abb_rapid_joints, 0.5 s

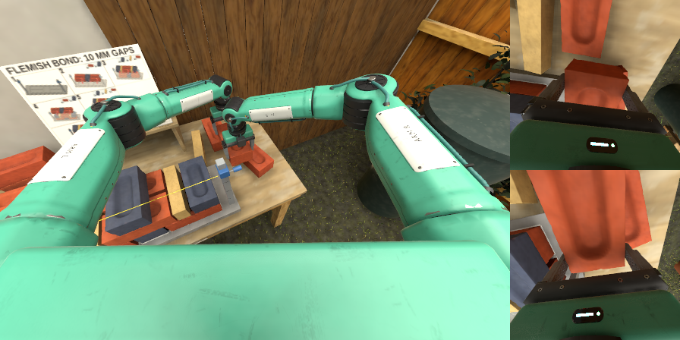R joints 88 5 -109 76 -88 71 47, 610 60 165, 0 0 -100, 40 -92 0, 102. L joints 80 15 -94 54 86 -79 -117, 758 124 163, 0 0 -100, 40 -92 0, 102. Torso joints 659. Base. Head -1 56. Camera 132 0 737, 55 -1 -83, -1 -100 0
T_ROB_R: MoveAbsJ [87.8,5.1,-108.8,76.2,-87.9,70.8,47.4], vmax, fine, tool0;
T_ROB_R: g_MoveTo 102.4;
T_ROB_L: MoveAbsJ [80.1,15.3,-94.2,53.5,86.0,-78.6,-117.3], vmax, fine, tool0;
T_ROB_L: g_MoveTo 102.4;
Set_torso [658.8];
Set_base [0.0,0.0,0.0];
Set_head [-0.8,55.9];

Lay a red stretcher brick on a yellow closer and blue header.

T_ROB_R: MoveAbsJ [89.8,5.1,-107.6,79.2,-87.1,72.4,43.1], vmax, fine, tool0;
T_ROB_R: g_MoveTo 92.3;
T_ROB_L: MoveAbsJ [81.7,22.0,-93.5,64.0,85.5,-80.4,-106.8], vmax, fine, tool0;
T_ROB_L: g_MoveTo 92.2;
Set_torso [659.7];
Set_base [0.1,0.1,0.0];
